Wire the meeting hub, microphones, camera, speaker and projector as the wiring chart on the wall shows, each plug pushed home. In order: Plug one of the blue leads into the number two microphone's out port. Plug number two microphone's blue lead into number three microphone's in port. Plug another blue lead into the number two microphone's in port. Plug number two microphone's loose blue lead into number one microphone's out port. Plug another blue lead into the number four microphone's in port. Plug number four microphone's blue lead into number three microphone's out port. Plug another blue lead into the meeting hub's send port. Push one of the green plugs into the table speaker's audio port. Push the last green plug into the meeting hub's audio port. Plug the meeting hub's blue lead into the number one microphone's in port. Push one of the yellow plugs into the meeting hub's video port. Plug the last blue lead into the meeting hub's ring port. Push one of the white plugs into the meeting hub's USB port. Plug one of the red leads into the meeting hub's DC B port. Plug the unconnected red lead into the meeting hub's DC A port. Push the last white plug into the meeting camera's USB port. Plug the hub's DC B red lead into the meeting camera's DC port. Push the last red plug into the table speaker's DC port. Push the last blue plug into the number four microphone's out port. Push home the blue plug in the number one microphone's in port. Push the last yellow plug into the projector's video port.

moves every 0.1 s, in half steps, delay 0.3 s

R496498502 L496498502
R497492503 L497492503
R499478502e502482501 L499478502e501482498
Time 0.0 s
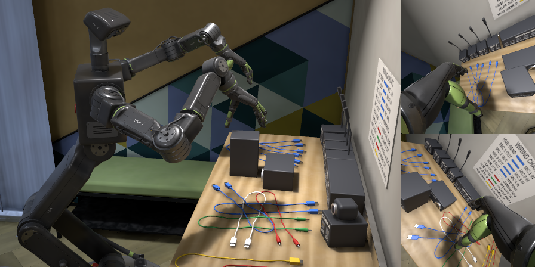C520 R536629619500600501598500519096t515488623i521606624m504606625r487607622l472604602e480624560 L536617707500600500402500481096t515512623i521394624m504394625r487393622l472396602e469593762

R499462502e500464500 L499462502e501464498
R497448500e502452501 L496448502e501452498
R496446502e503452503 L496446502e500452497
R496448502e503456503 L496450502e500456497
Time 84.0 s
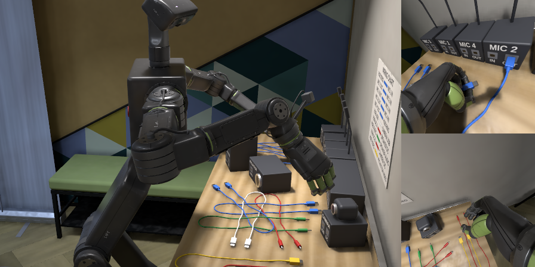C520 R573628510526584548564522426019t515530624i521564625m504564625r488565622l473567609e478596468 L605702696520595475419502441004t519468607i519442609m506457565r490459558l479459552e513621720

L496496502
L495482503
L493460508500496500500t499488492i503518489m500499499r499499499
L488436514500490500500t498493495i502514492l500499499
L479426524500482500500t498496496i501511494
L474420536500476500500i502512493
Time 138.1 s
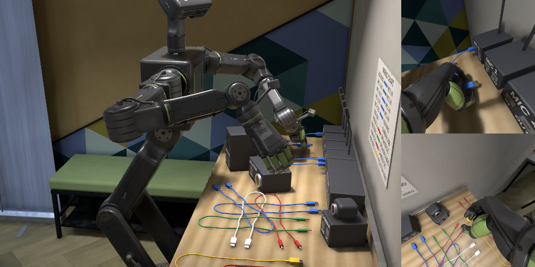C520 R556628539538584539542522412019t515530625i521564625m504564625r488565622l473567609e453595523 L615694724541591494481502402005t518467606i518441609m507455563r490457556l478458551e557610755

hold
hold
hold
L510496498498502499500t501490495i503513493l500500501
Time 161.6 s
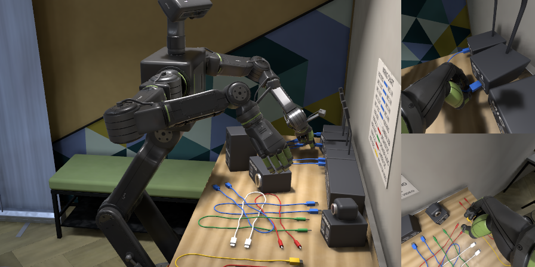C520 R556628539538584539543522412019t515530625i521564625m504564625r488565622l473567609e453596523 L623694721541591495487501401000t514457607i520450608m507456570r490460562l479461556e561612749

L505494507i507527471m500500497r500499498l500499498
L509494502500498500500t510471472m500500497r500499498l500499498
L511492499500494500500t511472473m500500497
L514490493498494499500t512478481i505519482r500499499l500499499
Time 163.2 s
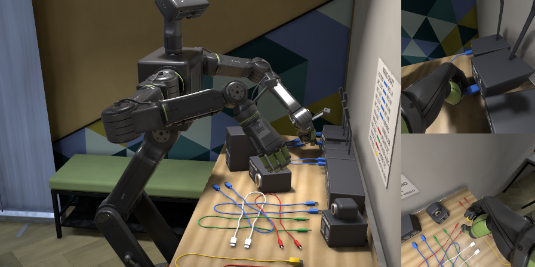C520 R555627540538584539543522412019t515530625i521564625m504564625r488565622l473567609e454596523 L626693723542591502499502400000t509443599i521460602m507455563r490457556l478458551e563613744

L541488480497494500500
hold
hold
hold
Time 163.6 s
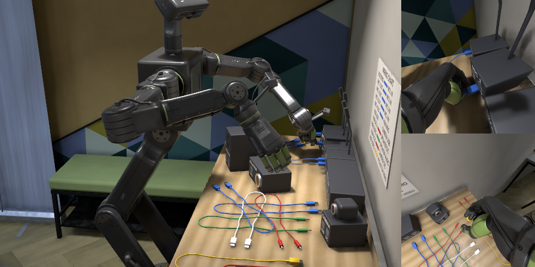C520 R555627540538584539543522412019t515530625i521564625m504564625r488565622l473567609e454596523 L626693722541591501498502400000t509442599i521459602m507455563r490457556l478458551e563613744

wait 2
L533488486497502500500t512487488i504515484m500500501l500500501
L525490490497506500500t507499498i501504495m500502503r500502503l501502502
L517492493499508502500t506516506i498487503m500501508r500502507l501502504
L508494497499508502500t504524508i497480505m500501510r500502508l501502507
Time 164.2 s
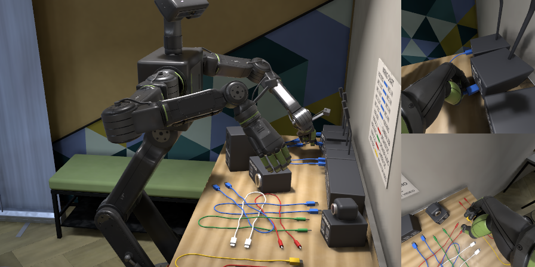C520 R555627540538584539543522412019t515530625i521564625m504564625r488565622l473567609e454596523 L626693722541591501499502400000t509442599i521459602m507455563r490457556l478458551e564613743

L500494500499506502500t506525508i496478506m499500509
L488500505500506503500t508519504i498487504m499500506r500501504
L483500501499506502500t511512501i499497501m500500502r500500503l500500502
L483502496499506502500t511507499i500501500r500500503
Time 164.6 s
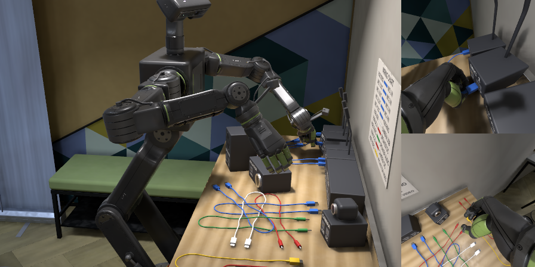C520 R556628539538584539542522412019t515530625i521564625m504564625r488565622l473567609e453596523 L627693721543590497492501400000t509456604i520450604m507456570r490459562l479461555e563612746

Lt508502498r500500501
Lt505499498
Lt502497498r500500499
Lt500496498
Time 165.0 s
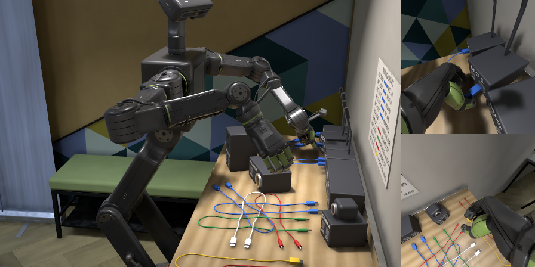C520 R556628539538584539543522412019t515530625i521564625m504564625r488565622l473567609e453596523 L624694721542591496487501401013t519475608i518438608m506457575r490460566l479461559e561612748

Lt499495498
Lt499495498
Lt499496499
Lt499498500
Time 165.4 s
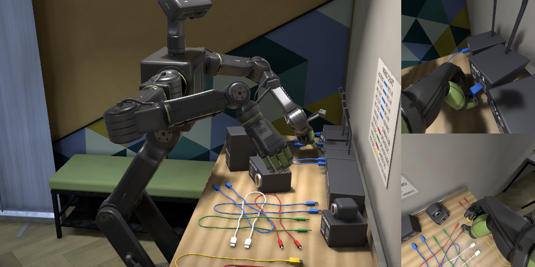C520 R556628539538584539543522412019t515530625i521564625m504564625r488565622l473567609e453596523 L624694721541591496487501401011t522473606i518438608m507457574r490460566l479461559e561612748

hold
Lt499498499
hold
L497498500t499506501i499494500
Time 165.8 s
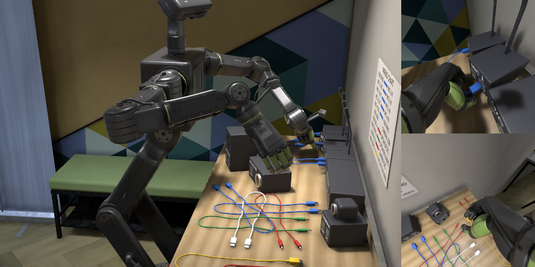C520 R556628539538584539543522412019t515530625i521564625m504564625r488565622l473567609e453596523 L624694721541591496487501401008t519470606i518438608m507457574r490460566l479461559e561612748

L496504499t499507501
L495508496t499507500
L494504489t501503498
L491496487
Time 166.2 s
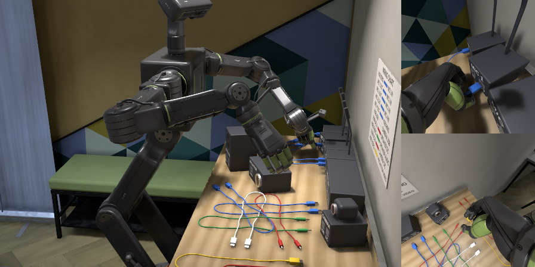C520 R556628539538584539543522412019t515530625i521564625m504564625r488565622l473567609e453596523 L624694721541591496487501401009t517471607i518437608m507457574r490460566l479461559e561612748

L492490491t501500498
L495486496t501499499
Lt501498499
Lt501497499
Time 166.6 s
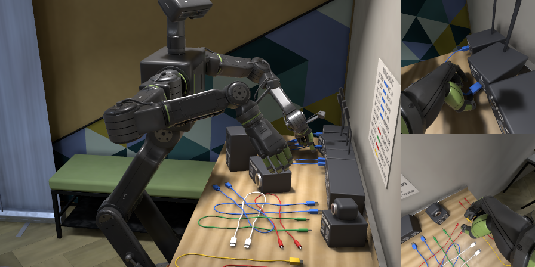C520 R556628539538584539543522412019t515530625i521564625m504564625r488565622l473567609e453596523 L623695719541591495487501401019t517478606i517432608m507457574r490460566l479461559e561613747

hold
Lt501498500
hold
hold
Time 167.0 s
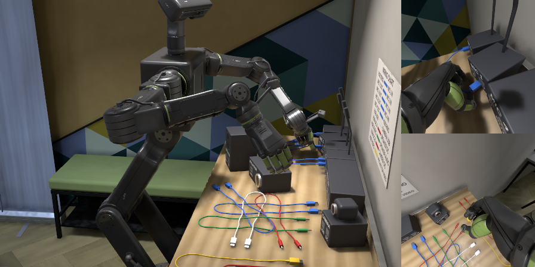C520 R556628539538584539543522412019t515530625i521564625m504564625r488565622l473567609e453596523 L622694718541591495487501401018t517477606i517432608m507457574r490460566l479461559e561612747

hold
L499498502500498500500t501500500i501505500
L498498499500496500500t501500500
L495498496500496500500t501500500i501505500
L495498496500494500500t500500499i500505500
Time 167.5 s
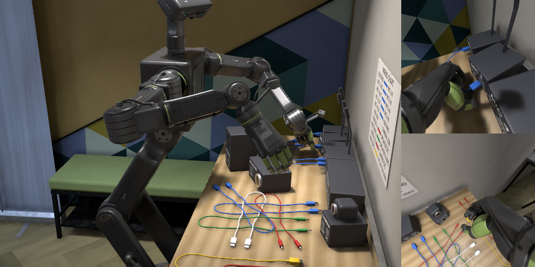C520 R556628539538584539543522412019t515530625i521564625m504564625r488565622l473567609e453596523 L622694719541591496487501401016t517476606i517432608m507456574r490460566l479461559e561612748

L494498498500494500500t499500500i500505500
L494498498500494500500i500505500
L495500496500494500500i501506500
L497500497501494498500i501506500
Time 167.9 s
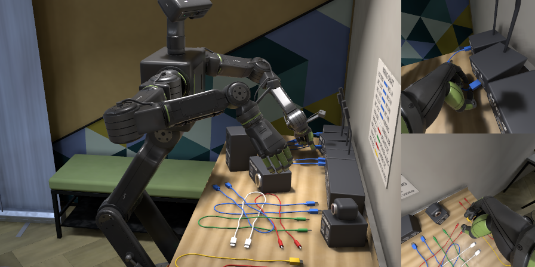C520 R556628539538584539543522412019t515530625i521564625m504564625r488565622l473567609e453596523 L622694718542591498491501400013t517476606i518439608m507457574r490460566l479461559e562613746

L497498497i501506499
L497498497498496499500i501505499
Lt501499500i500501499
L497498500500500500500t501494498i501505496m500500499r500500499l500500499
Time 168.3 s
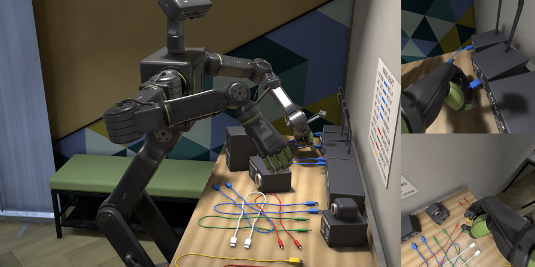C520 R556628539538584539543522412019t515530625i521564625m504564625r488565622l473567609e453596523 L621694717542591500495502400010t516476606i519446608m507457574r490460566l479461559e563613745

Lt501486495i502512491m500500497r500500497l500500498
Lt502480491i504518486l501500497
Lt503480490i504518487m500500497r500500497
Lt502485494i503515491m500500497r500500497l501499497
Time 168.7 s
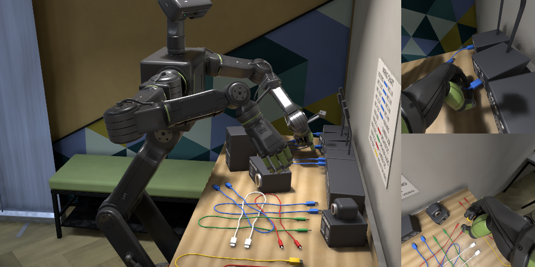C520 R556628539538584539543522412019t515530625i521564625m504564625r488565622l473567609e453596523 L621694717542591500497502400005t517472606i519448607m507456574r490460566l478461559e563614744

L503496505t503485494i503515490m500500497r500500497
L508496509500504500500t504482491i504516487m500500497r500500497l500499498
L511498515500508500500t504481489i504517485m500500497r500500497l500500498
L513498519500508500500m500500497l500500498
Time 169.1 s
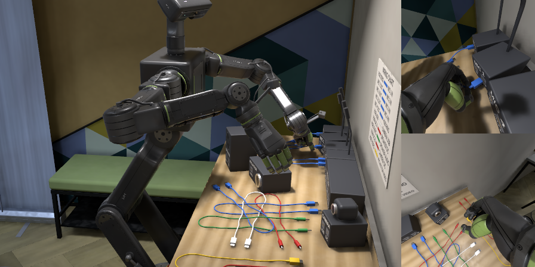C520 R556628539538584539543522412019t515530625i521564625m504564625r488565622l473567609e453596523 L621694717542591500496502400000t516464604i520454605m507456570r490460562l479460555e563614744

L516496519498508499500m500500497r500499497l500499498
L517496517500508497500m500500497
L520496517500510497500l500499499
L520496517500510500500t506481489m500499498r500499499l500499499
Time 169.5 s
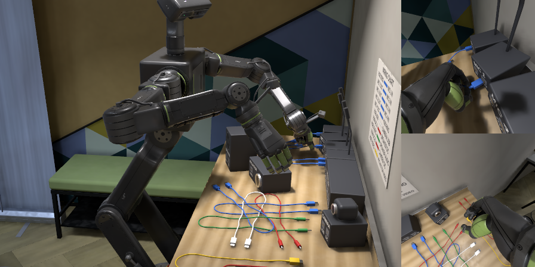C520 R556628539538584539543522412019t515530625i521564625m504564625r488565622l473567609e453596523 L621694719541591498491502400000t515463604i520454606m507456566r490460559l479460553e562613746

L521494516498510499500
L522494517498508499500r500499499
L524494515500506500500r499499499
L524494512
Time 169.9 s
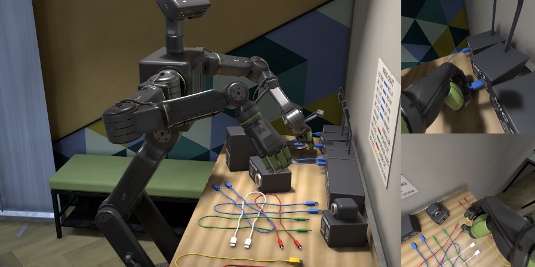C520 R555628539538584539543522412019t515530625i521564625m504564625r488565622l473567609e453596523 L622694721541591495484502401000t514463604i520454605m507456563r490458557l478458551e560612749

L522494508500500497500
Lr500499500
hold
hold
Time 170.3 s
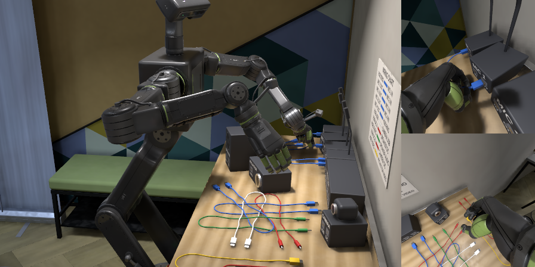C520 R555628539538584539543522412019t515530625i521564625m504564625r488565622l473567609e453596523 L623694722541591493479502402000t514463604i520454605m507455563r490458556l478458551e559612751

L519494514
L517494520500500500500
L516496522
L512496516
L514496517
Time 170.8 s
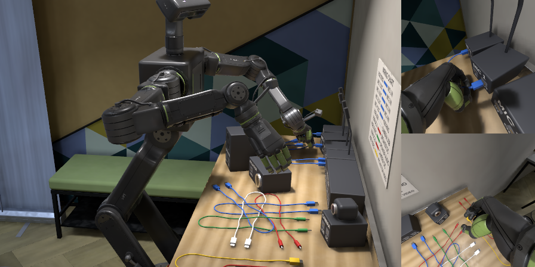C520 R555628539538584539543522412019t515530625i521564625m504564625r488565622l473567609e453596523 L623694724542591493479502402000t514463604i520454605m507455563r490457556l478458551e559612752

L516496519
L518494519
L518496516
L518496516
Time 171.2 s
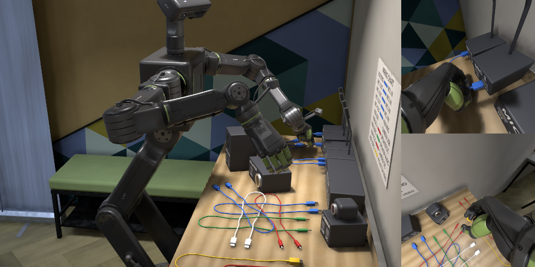C520 R555628539538584539543522412019t515530625i521564625m504564625r488565622l473567609e453596523 L624694727541591493478502402000t514463604i520454605m507455563r490457556l478458551e558611754

L518496510
L516494509
hold
hold
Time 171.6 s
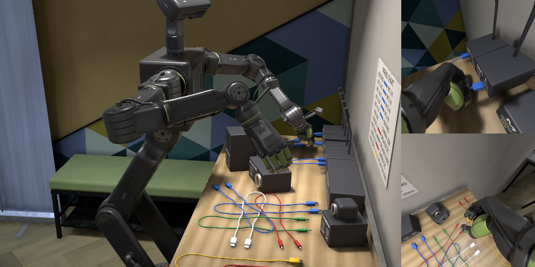C520 R555628539538584539543522412019t515530625i521564625m504564625r488565622l473567609e453596523 L625694730541591493478502402000t514463604i520454605m507455563r490457556l478458551e557611755

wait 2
L511496499
L508496494e508496491
L504496490e508496491
L502496486498498499500e508496491
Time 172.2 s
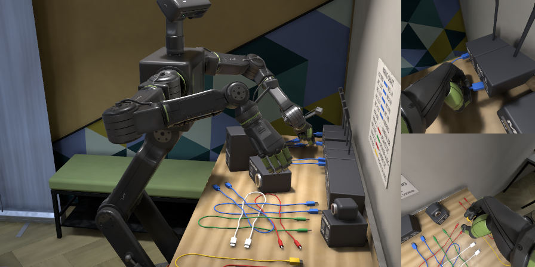C520 R555628539538584539543522412019t515530625i521564625m504564625r488565622l473567609e453596523 L625694730541591493478502402000t514463604i520454605m507455563r490457556l478458551e557611755

L499496483
L497496485
hold
L500496494499500502500
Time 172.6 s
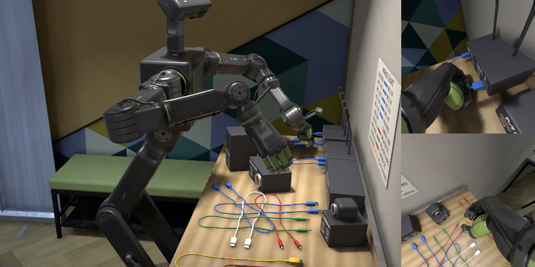C520 R556628539538584539543522412019t515530625i521564625m504564625r488565622l473567609e453596523 L624694728542590493480502402000t514463604i520454605m507455563r490457556l478458551e558610754

hold
hold
L504494498
Lt506486493i503510491m500500502r500501502l500501501
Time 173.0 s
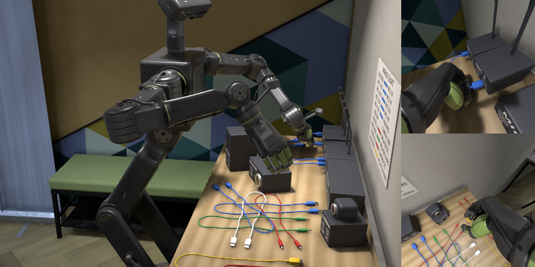C520 R556628539538584539543522412019t515530625i521564625m504564625r488565622l473567609e453596523 L624695727542591493480501402000t514462604i520454606m507455563r490457556l478458551e558610753

L507496498t505496499i500497499m500501507r500502506l501501503
L508496497t504503502i498487502r500502505l501503506
Lt504504503i498486503m499501509r500502507l501502507
L508494499t505505503i498487502r500501505
Lt504503502i499495501r500501503
Li500499500r500500502l500500501
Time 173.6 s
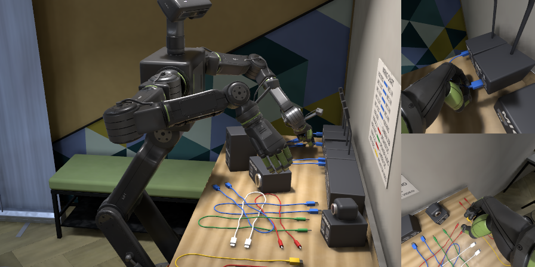C520 R556628539538584539543522412019t515530625i521564625m504564625r488565622l473567609e453596523 L624695727541591493480501402000t514462604i520449606m507456568r490459561l479460554e558610753

Lt504502501i500502500
hold
Lt502500500i500505500
Li501505500
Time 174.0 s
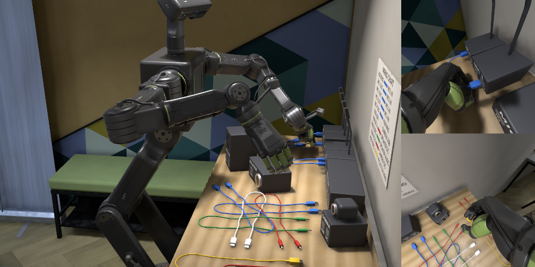C520 R556628539538584539543522412019t515530625i521564625m504564625r488565622l473567609e453596523 L625694726541591493480501402004t516467607i518438608m506457574r490460565l479461559e559610753

Lt501499500i501505500
Li501506500
Li500505499
Lt501497498i500502498r500500499
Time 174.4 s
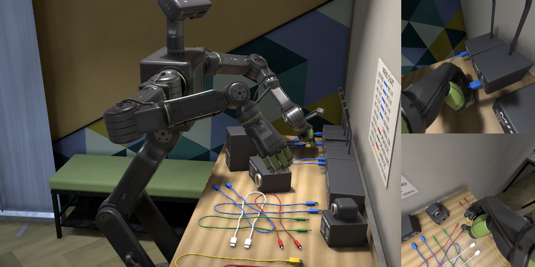C520 R556628539538584539543522412019t515530625i521564625m504564625r488565622l473567609e453596523 L625694726541591493480501402004t517468607i518442608m506457574r490460566l479461559e559610753

Lt502487493i502511492m500499498r500500498l500500498
Lt504479488i504518487m500500497r500500497l501500497
Lt505477486i505521484m500500497r500500497
Lt504478486m500500497r500500497l501499497
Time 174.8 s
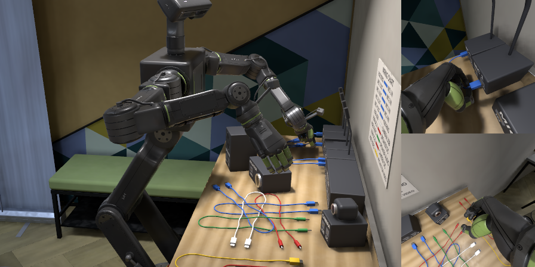C520 R556628539538584539543522412019t515530625i521564625m504564625r488565622l473567609e453596523 L625694726541591493480501402001t516467607i519445609m506457574r490460566l479461559e559610753

Lt505478486m500500497r500500497
Lm500500497r500500497l500500498
Li505522483m500500497r500500497l500500498
hold
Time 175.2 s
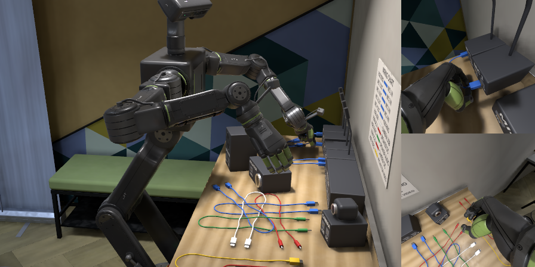C520 R556628539538584539543522412019t515530625i521564625m504564625r488565622l473567609e453596523 L625694727542591493480502402000t515465606i519445608m506457570r490460563l479461556e559610752

Lt505478486m500500497r500499497l500499498
hold
Lm500500497l500499498
Lt506475482i506525479m500499498r500499499l500499499
L503496497500498500500t507470477i507528474
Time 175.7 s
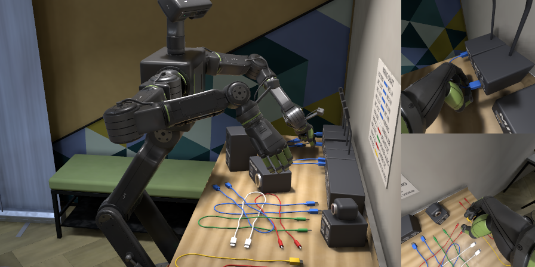C520 R556628539538584539543522412019t515530625i521564625m504564625r488565622l473567609e453596523 L625694727542591493480502402000t515464606i519445609m506456566r490460559l479460553e559610752

L507494495500494500500t507470476i508529473m500499499r500499499
L512492495498494499500t507473479i507526476r499499499
L517488493498494499500t506475482i507526479
L519488490498494499500r499498499
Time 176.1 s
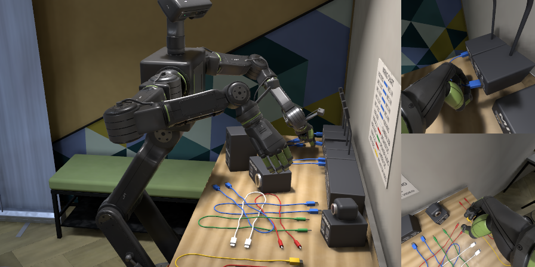C520 R556628539538584539543522412019t515530625i521564625m504564625r488565622l473567609e453596523 L625695727542591495482502402000t517459603i519449606m506456563r490459557l478459551e559610752

L522488490498496499500
Lt506476481i507526478
hold
hold
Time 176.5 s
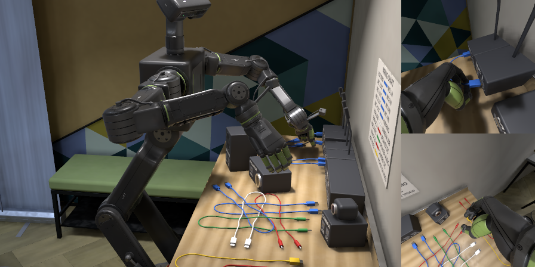C520 R555628540538584539543522412019t515530625i521564625m504564625r488565622l473567609e453596523 L625694727542591497488502401000t516458603i519448606m506455563r490457556l478459551e560611750

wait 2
L514492493498506499500t506478484i506524481m500500501r500500501
L507496495498512499500t504489494i503513492m500499503r501502503l500500502
L503498497500512500500t502503501i500498500m500501506r501503508l501503505
L500496497500510500500t501509504i499492502m500501509r500502505l501502504
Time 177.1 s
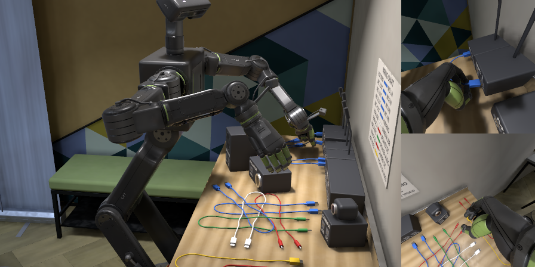C520 R555628540538584539543522412019t515530625i521564625m504564625r488565622l473567609e453596523 L625694727542591497488502401000t516458603i519448605m506455563r489457556l478459551e560611750

L498492499t502509504i499491502m500501509l500501503
L497492500t501509503i499492501m500500507r500500502l500500502
Lt500503501m500500505
Lt499500500m500500501r500500502l501500502
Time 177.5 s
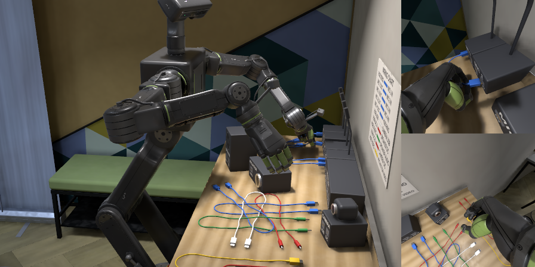C520 R556628539538584539542522412019t515530625i521564625m504564625r488565622l473567609e453596523 L625695726542591493480502402000t517463605i519442607m506456570r490460562l479461556e559611752

Li500501500m500500499r500500502
Lt500499499i500502500r500500502l500500502
Li500503500
Ll500500501
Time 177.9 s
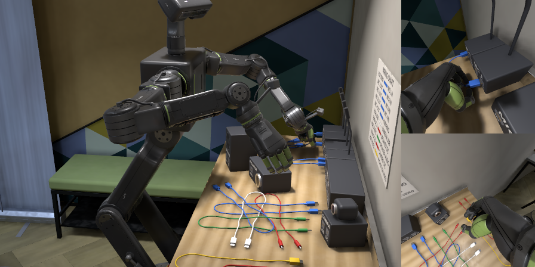C520 R556628539538584539543522412019t515530625i521564625m504564625r488565622l473567609e453596523 L625694726542591493480502402007t517468607i518437608m506456576r490460564l479461558e559610753

hold
hold
hold
L497498503
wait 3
L497498500t500496501i501505500
L494498500
L494498500i501505500
L494498500t500498500i500505500
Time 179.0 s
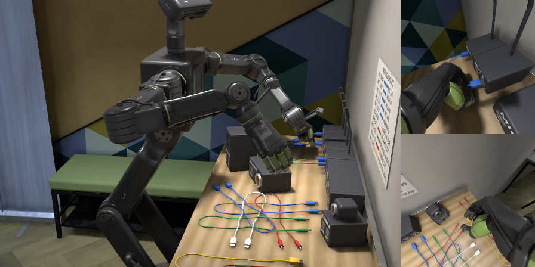C520 R556628539538584539543522412019t515530625i521564625m504564625r488565622l473567609e453596523 L624694727542591493480502402004t517467606i518439608m506456574r490460566l479461559e558610753

L494498500i500505499
L494498500500498500500t500498498i500504498
Lt502488492i503512492m500500497r500500498l500500498
Lt503480486i505519486r500500497l501500497
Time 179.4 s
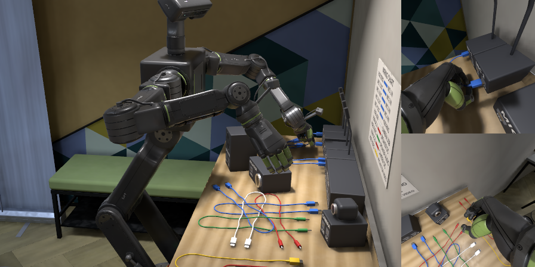C520 R556628539538584539543522412019t515530625i521564625m504564625r488565622l473567609e453596523 L624694726542591493480502402000t518464607i519445608m506456574r490460566l479461559e558610753

Lt503478485i505520485m500500497
Lt502480488i504518487m500500497r500500497l501499497
Lt503486493i503513491m500500497r500500497
Lt503491496i502510494m500500497l500500498
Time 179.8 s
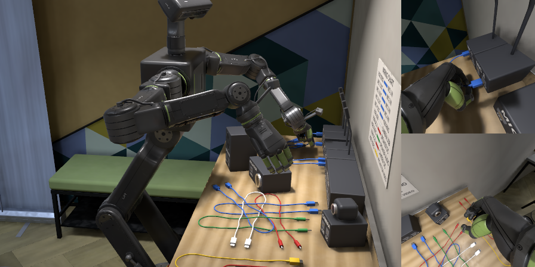C520 R556628539538584539543522412019t515530625i521564625m504564625r488565622l473567609e453596523 L623694726542591494481502402000t518462605i519448607m506456572r490460564l479461558e558610753

Lt503492497i502509495m500500497r500500497l500500498
Lm500500497l500500498
Lm500500497r500499497l500499498
L502498501t504487493i503512491m500500497l500499498
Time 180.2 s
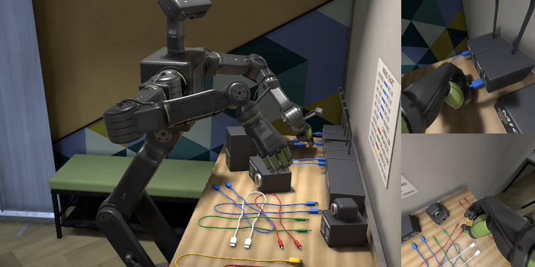C520 R556628539538584539543522412019t515530625i521564625m504564625r488565622l473567609e453596523 L623694726542591494481502402000t515459604i520450606m507456568r490460561l479460555e558610753

L504498501i503513491
L508498499t505483490i504516488m500499498r499499499l500499499
L513496498500498500500t506480487i505519485
L517494496500496500500t506478484i505521482
